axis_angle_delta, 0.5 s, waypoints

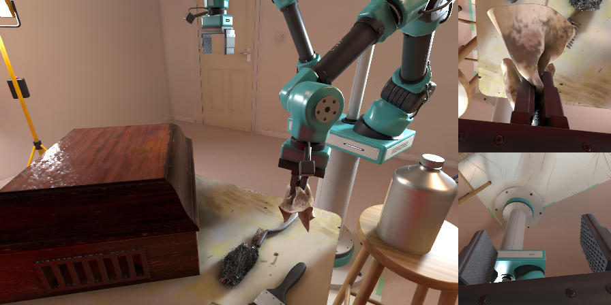R 617 -177 430, 0 0 -100, 18 -98 0, 94. L 718 287 161, 10 0 -100, 46 -89 5, 6. Camera 1115 573 471, -53 -73 -43, -81 59 -1

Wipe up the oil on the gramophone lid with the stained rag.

right position: 0.0 0.0 0.0
left position: 5.7 -5.6 10.2; rotation: -0.09 -0.97 -0.25 16.6; gripper: 0.6
